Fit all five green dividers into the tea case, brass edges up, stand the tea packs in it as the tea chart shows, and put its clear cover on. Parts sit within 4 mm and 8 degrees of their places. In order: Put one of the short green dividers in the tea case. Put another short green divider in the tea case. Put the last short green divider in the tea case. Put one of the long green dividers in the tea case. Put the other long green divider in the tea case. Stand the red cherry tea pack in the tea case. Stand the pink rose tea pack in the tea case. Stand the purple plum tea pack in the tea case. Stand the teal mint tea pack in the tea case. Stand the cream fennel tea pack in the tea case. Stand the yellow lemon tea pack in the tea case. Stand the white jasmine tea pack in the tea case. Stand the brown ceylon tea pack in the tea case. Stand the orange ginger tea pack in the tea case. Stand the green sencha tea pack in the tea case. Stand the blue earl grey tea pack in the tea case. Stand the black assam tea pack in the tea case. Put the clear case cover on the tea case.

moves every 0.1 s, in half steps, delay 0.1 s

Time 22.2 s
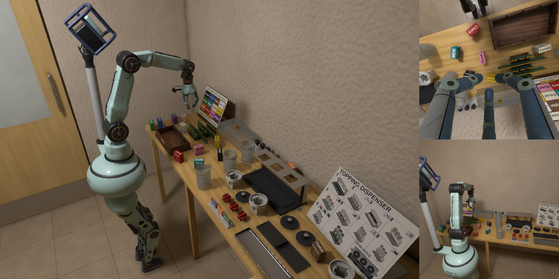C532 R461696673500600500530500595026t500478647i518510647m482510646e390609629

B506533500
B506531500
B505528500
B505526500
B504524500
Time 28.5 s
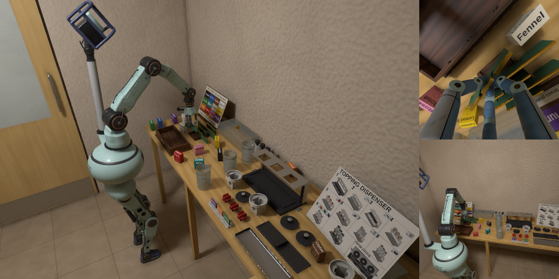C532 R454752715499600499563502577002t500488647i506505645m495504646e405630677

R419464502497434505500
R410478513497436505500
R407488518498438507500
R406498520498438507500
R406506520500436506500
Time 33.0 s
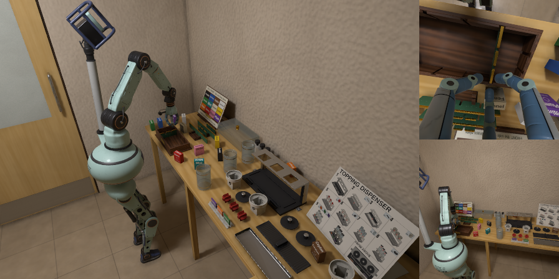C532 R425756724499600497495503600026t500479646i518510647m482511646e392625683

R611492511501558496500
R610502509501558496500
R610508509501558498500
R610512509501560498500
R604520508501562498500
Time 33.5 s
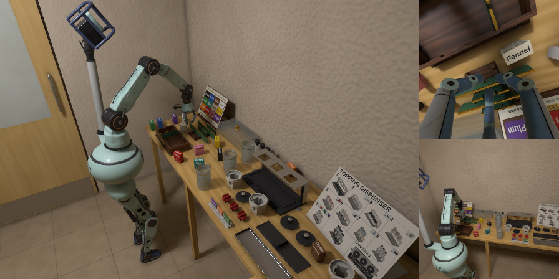C532 R455754726499600498550502587026t500479646i518511647m482511646e406635683

R594530509501564496500
R566538506501556496500
R538542504503544497500
R515528502503526497500
R504510501
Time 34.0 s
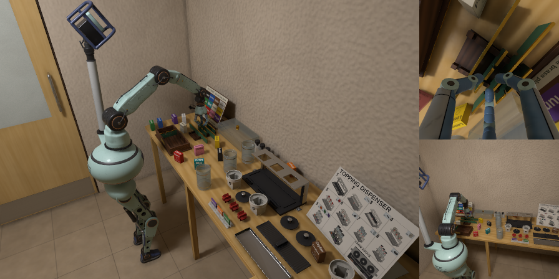C532 R476762727499600500587501549026t500479646i518511647m482511646e418650685

hold
hold
hold
hold
hold
R500518500
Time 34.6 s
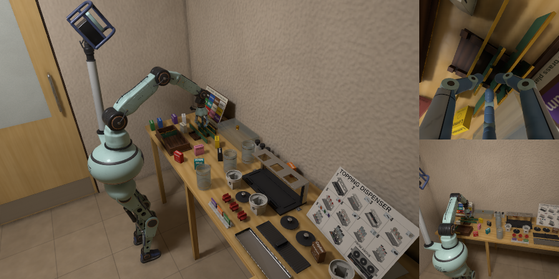C532 R477763727500600500589500546026t500479646i518511647m482511646e418651685

R500538500
R500544500
R500534500
R500520500
hold
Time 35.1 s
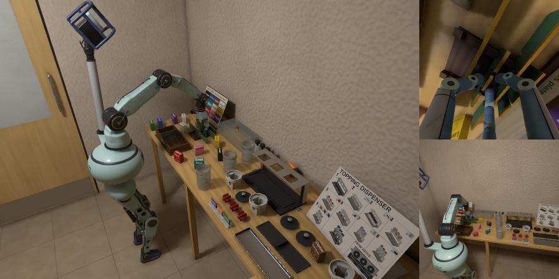C532 R477772727500600500589500546026t500479646i518511647m482511646e420656687

hold
hold
Rt500504500i496497500m503497500
R500502500
R500504500t500505500i496497500
Rt500504500i495498500m504498500
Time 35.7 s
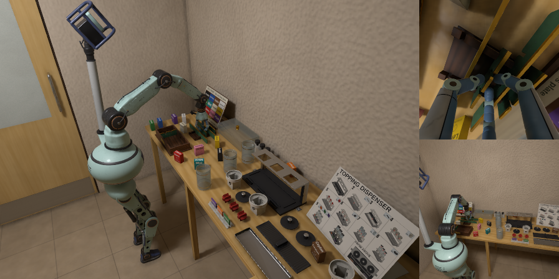C532 R477772727500600500589500546018t500483646i515508647m485509646e421656687

R500502500t500504500i495498500
R500502500t500504500i495498500m504498500
R500504500t500505500i495497500m504498500
Rt500499500i499499499m504498500
Ri500499499m504497500
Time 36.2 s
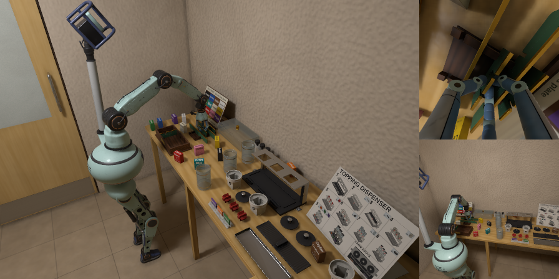C532 R477773727500600500589500546008t500487647i509506647m490507647e421657687

Rm504497500
R500498500m504497500
R500492500m505497500
R500474500t500505498i496497498m505497497
R498450499498504501500t500511495i489493493m511493492
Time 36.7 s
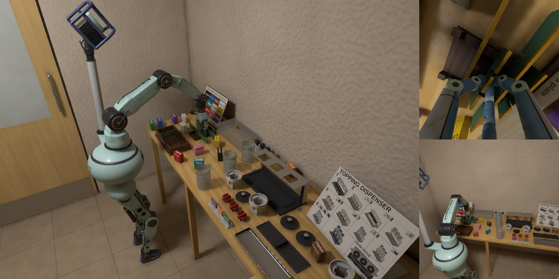C532 R477772727500600500589500546007t500485647i509506646m494504648e421656687

R491424490499520502500t500516492i483490489m516490487
R482412480499538502500i483490489m516489488
R463418463499552502500t500515492m515489488
R444430449499562504500m516489487
R429452439497566505500
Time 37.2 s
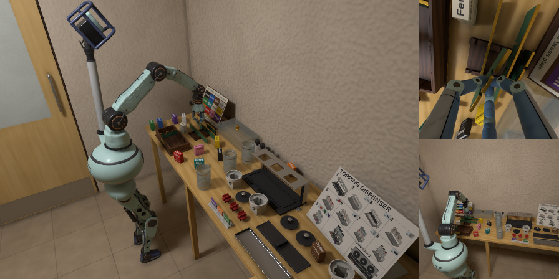C532 R469750720498600500599502510002t500487646i506504645m495504646e411637679

R422472435495568505500
R419490431495568505500m516490488
R417500428495566505500
R417506426495566505500
R419510427495566505500
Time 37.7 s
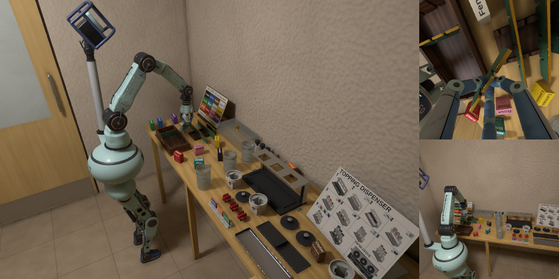C532 R449747703495600499590504456002t500487646i506504645m495504646e402624670

R424518430493566506500
R435530437493566504500
R454540455493558504500
R474544474495544504500
R489530491497524503500
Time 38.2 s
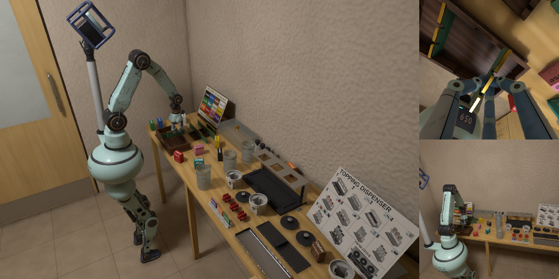C532 R431756688490600499547504412002t500487646i506504645m495504646e398619664

R497510497
hold
hold
hold
hold
hold
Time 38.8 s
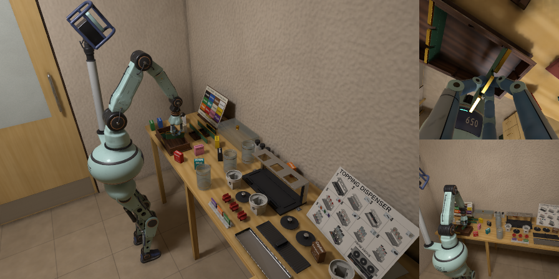C532 R431757687490599499544503410002t500487646i506504645m495504646e399620665

hold
R505500503 B498500500
R510500506 B495500500
R515500508 B492500500
R517500510 B489500500
R522500511 B487500500
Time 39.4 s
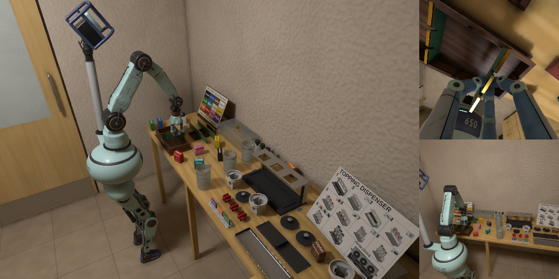C532 R431757687489599499544503410002t500487646i506504645m495504646e398621664

R522500511 B486500500
R522500512 B487500500
R520500511 B489500500
R515500508 B492500500
R510500506 B495500500
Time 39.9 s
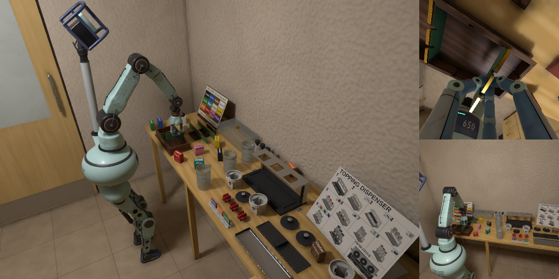C532 R431757687489599499544503410002t500487646i506504645m495504646e395623663

hold
hold
R499502498505500495500
R497502497509500489500
R495502495511502487500
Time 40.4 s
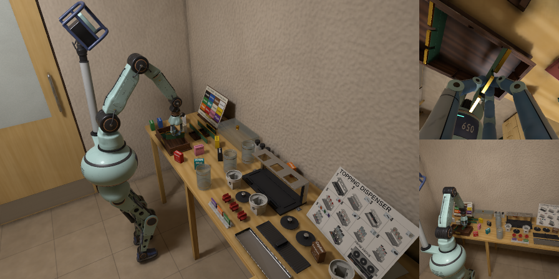C532 R431757687493600502545505411002t500487646i506504645m495504646e393622661

R496504495509502489500
R499508496
R500514500501500498500
R500518500
R500520500
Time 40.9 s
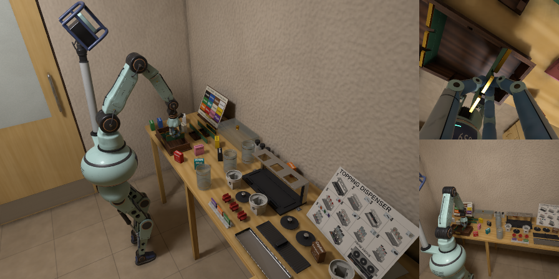C532 R431760686499600506544506410002t500487646i506504645m495504646e392622660

R502516501
R505510503
R502510501501500496500
R500518500504500493500
R498528501506500492500
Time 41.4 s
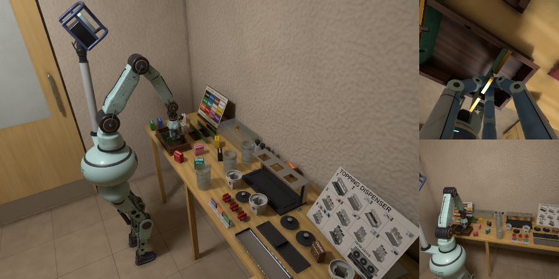C532 R430764686501600507544506411001t500487646i506504645m495504646e395624662

R498538501506500492500
R500540500504500493500
R499536498
R499520498501500496500
R500508500
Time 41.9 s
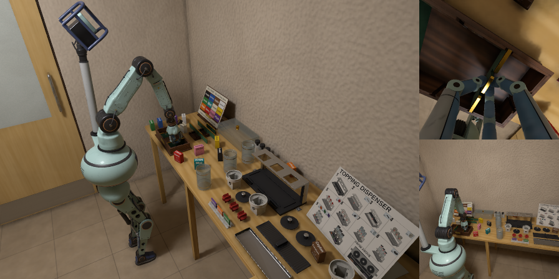C532 R430773686507599510545506411001t500487646i506504645m495504645e399629665

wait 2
Rt500511494i488493492m512492491
Rt500504499i496497498m504497498
R501502498t500499500i501500500m499500500
R501498498t500497500i503501500m497501500
R501476498t500496500i504502500m496502500
R502452499498496501500t500492499i509505500m490506500
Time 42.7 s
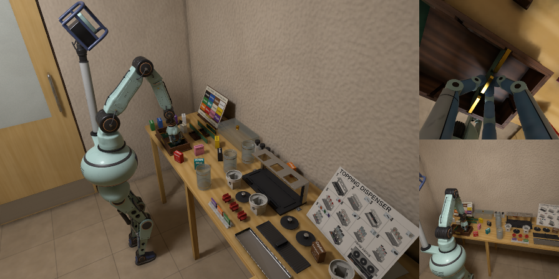C532 R430772686507599510545506411007t500484647i508505645m493505646e398627664

R510440507498478499500t500492500i509505501m490506501
R526442520497456497500t500497500m492504501
R553448539497444497500t500501500
R571456555495440497500i502501501
R584466564495442495500
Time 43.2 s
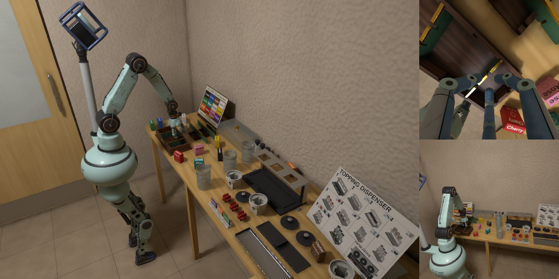C532 R437758690507599510568503427025t500478646i517510646m483510647e393622661

R590474568496448495500
R591488572499452496500
R589500575499454496500
R590506577499452496500
R590508577498452494500
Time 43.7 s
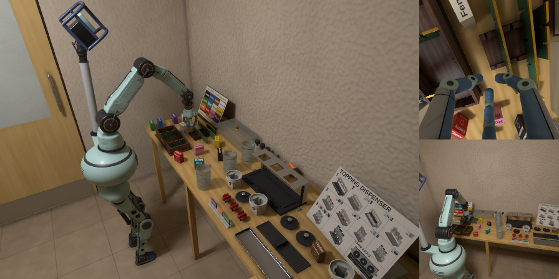C532 R463753711505599509596498472026t500479646i518510647m482510647e405637671

R587510575498450494500
R587512573498448494500
R584518572498444494500
R578528565500442494500
R555538547500448494500
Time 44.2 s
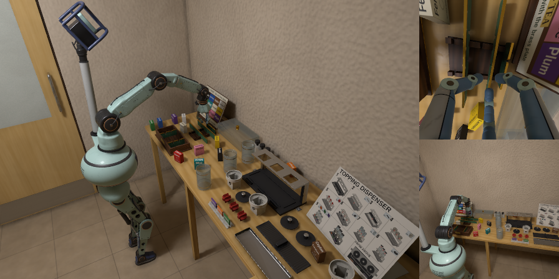C532 R484756729504600508598495517026t500479646i518510647m482510647e415659680

R532540526500460494500
R516526512501476496500
hold
hold
hold
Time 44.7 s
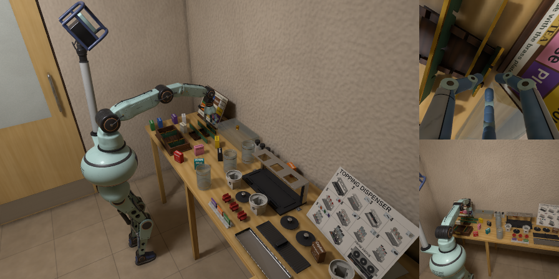C532 R493763735504599509588492546026t500479646i518510647m482510647e420679683

hold
hold
hold
R500520500500502500500t500501500i497498499m503498499
R500538500t500506498i491495496m509495496
R500544500t500502499i496498498m504498498
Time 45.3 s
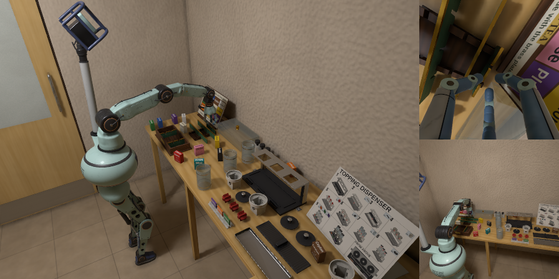C532 R493766735504599509589492545023t500479646i517510646m484510646e420682684

R500536500t500506497i492495496m508495496
R500520500t500499501i501500501m499500501
R500506500t500503500i496498499m504498499
Rt500497502i506504503m493504503
hold
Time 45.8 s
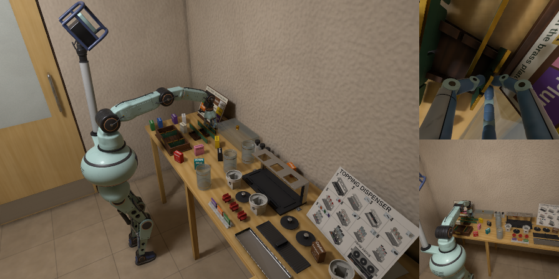C532 R493772735504599509589492545011t500484645i510506644m490506644e420685684

Rt500502501i500500502m500500502
R500502500i498499501m502499501
Ri497498500m504498500
R500502500t500504500i496498500m504498500
R500502500t500504500i496498500m504498500
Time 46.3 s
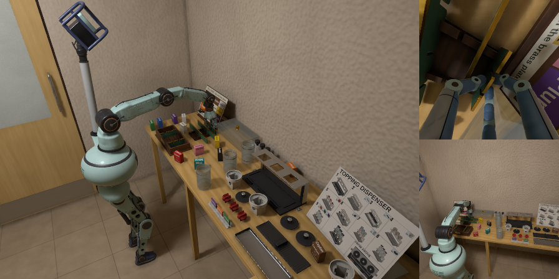C532 R493773735504599509589492545013t500485646i512507646m488507646e420685684

R500504500t500499500i496498500m504497500
Ri496497500m504497500
R500504500i496497500m505496500
Ri496497500m505497500
R500502500t500503498i496497497m504497497
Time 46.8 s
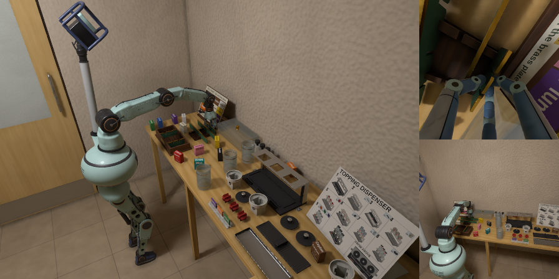C532 R493773735504599509589492545006t500484647i507505647m493504648e420685684

Rt500509496i489494492m511494492
Rt500514493i483490487m517490486
Rt500515493i482490487m518489486
R501498502m517490487
R501492502
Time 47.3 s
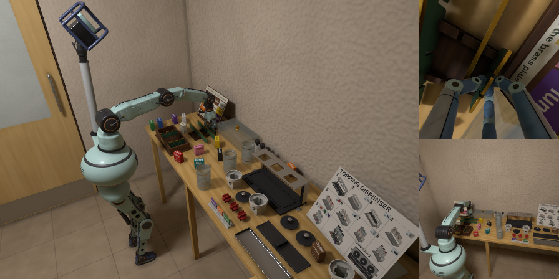C532 R493773735504599509589492545002t500486646i506503646m495503646e420686684

R500472500
R498448499500498500500
R486426494498486501500
R470416488496472501500
R447418480494458502500
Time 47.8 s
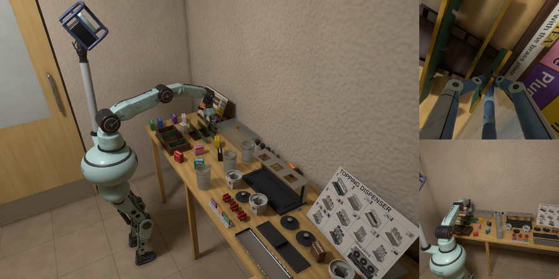C532 R492763735504600509587492549002t500487646i506503646m495503646e419677683

R424430472492446502500
R409450463493442504500
R401470457493442506500
R397490452493442506500
R397500452493444506500
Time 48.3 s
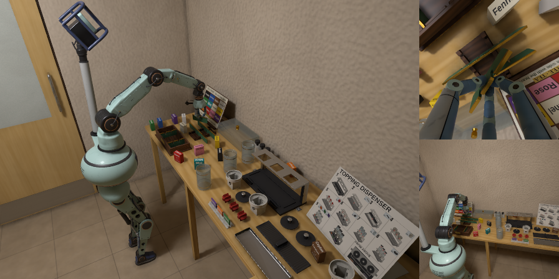C532 R468747726499600504550497586001t500487646i506503646m495503646e405642677

R395506452496446507500
R393508451496444509500
R393508453496444509500
R396510456496444509500
R401518457498442509500
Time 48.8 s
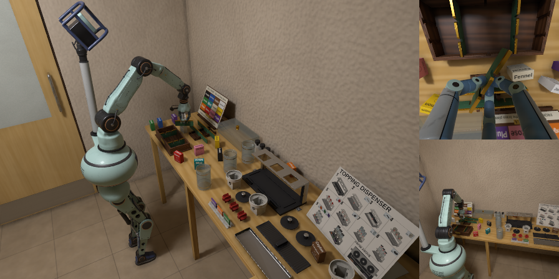C532 R440748713492600499501501600002t500487646i506503646m495503646e393627672

R410526461499440511500
R438536472499448511500
R465540485498460509500
R484528494499478504500
hold
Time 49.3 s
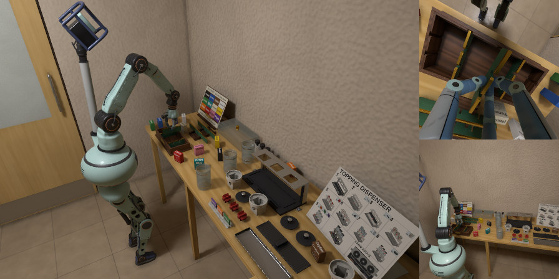C532 R422757705487599493456500590002t500487646i506503646m495503646e390626673

hold
hold
hold
hold
hold
R501512502501500502500
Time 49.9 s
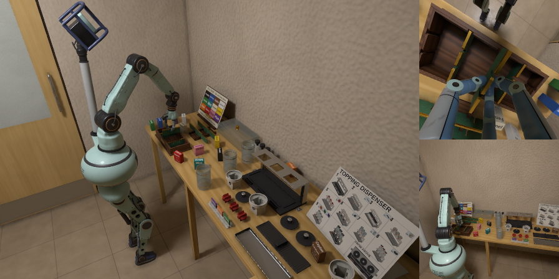C532 R422757705487599493455500589002t500487646i506503646m495503646e390626673

R501522504501502502500
R503524503
R501522502
R502516501
R502512501499500498500
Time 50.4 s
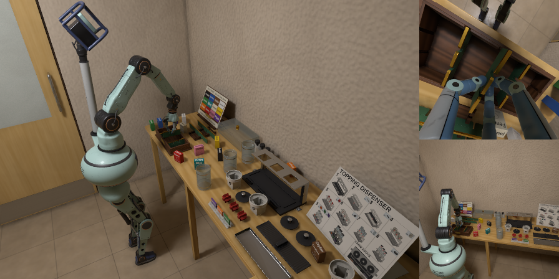C532 R422762706486599493456500590002t500487646i506503646m495503646e393630675

R502512501501500496500
R501516502503500495500
R500526500506500492500
R499536498506500490500
R498538499504500493500
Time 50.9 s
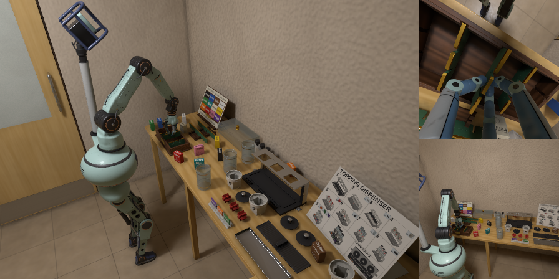C532 R422769706491600496456500590001t500487646i506503646m495503646e394632677

R498536501503500495500
R500522500
R500508500
hold
hold
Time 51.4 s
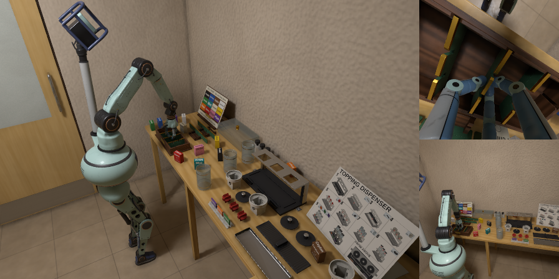C532 R421773706494600497456500590002t500487646i506503646m495504646e395634679

Rt500507497i491495495m509495495
R499504502t500501500i499500500m501500500
Rt500498500i502501500m498501500
R499498502t500496500i503502500m497502500
R499474502t500492500i510506500m490506500
R501450502500504500500t500491500m490505500
R510438506499528498500t500495500i508504500m491504500
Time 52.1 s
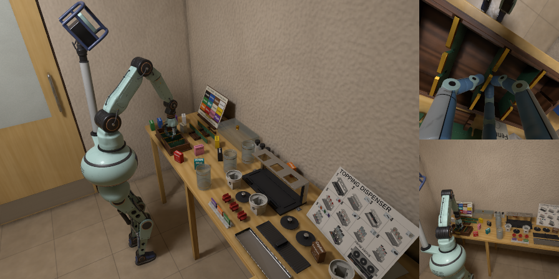C532 R421768706494600497457500590020t500478646i514508646m487508646e393631677

R525438514497554497500t500501500
R548446530496568495500i502501500
R571456545497574497500
R585470551499574496500
R594482555499572496500
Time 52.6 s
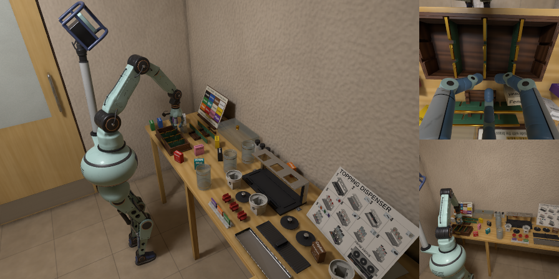C532 R436755715496600498517502598026t500479646i518510646m482510646e393630675

R597494556499570496500
R595504557499572496500
R587518551500574494500
R577530545500574494500
R553540533501566496500
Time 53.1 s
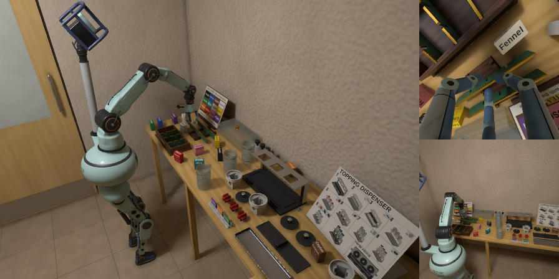C532 R459756728498600499571502570026t500479646i518510646m482510646e403643681

R528544519503550495500
R512528507503528497500
hold
R500502500
hold
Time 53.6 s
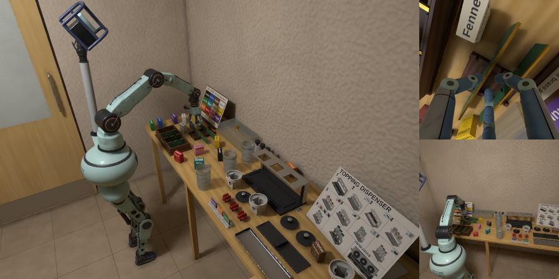C532 R465763731499600500589500545026t500479646i518510646m482510646e408654685

hold
hold
hold
R500518500
R500538500499498498500
R500544500
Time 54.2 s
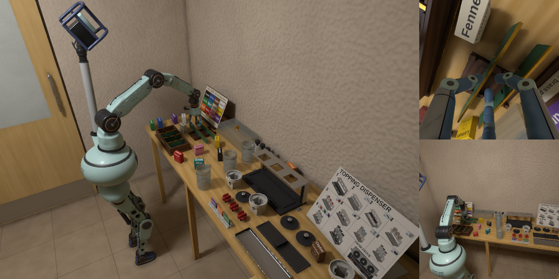C532 R465767731500600500589500546026t500479646i518510646m482510646e409656685

R500534500
R500520500500500500500
hold
hold
hold
hold
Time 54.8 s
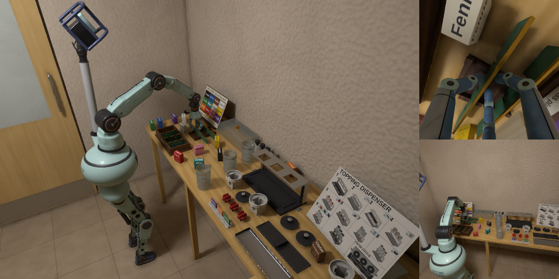C532 R465772731500600500589500546026t500479646i518510646m482510646e410659686

R500502500t500504500i497498500m503498500
hold
R500504500t500504500i497498500m504498500
Rt500504500i496498500m504498500
R500502500t500504500m504498500
R500502500t500504500i496498500m504498500
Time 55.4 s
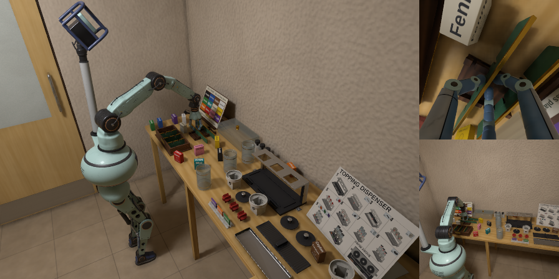C532 R465773731500600500589500546015t500484646i514508646m486508646e410659686

R500504500t500505500i496498500m504498500
Rt500499500i496498500m504498500
R500502500i496497500m499500500
R500502500i496497500m499500500
Ri496497500
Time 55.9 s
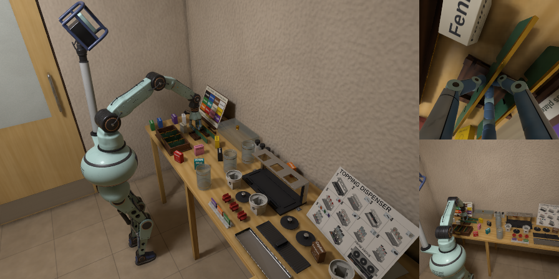C532 R465773731500600500589500546009t500484647i508505647m489506646e410659687

Ri495497500
R500498500t500510496i489493493m511493494
R500492500t500519490i479487483m522487485
R500472500t500525484i473483473m529484476
R498450499t500524485i474484475m526485477
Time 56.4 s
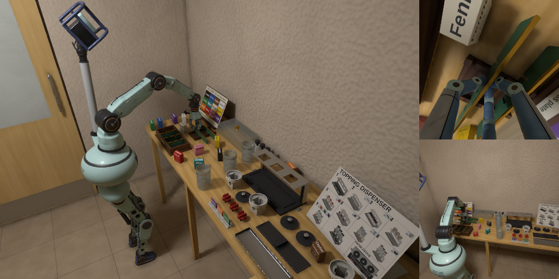C532 R465771731500600500589500546001t500487646i503503645m493503645e409658686

R486426496498500501500i474484475m527485477
R468412488m526485478
R438414478496500499500
R412424467496502499500
R393448459494502500500
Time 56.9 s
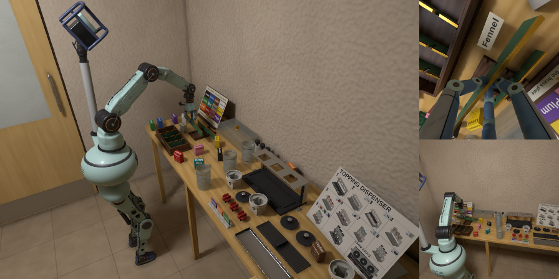C532 R452750727501600498589500546000t500487645i503503645m493503644e398638680

R386474455492502500500
R390502454492502500500
R403524458492500500500
R429542470492500500500
R460550484492502500500
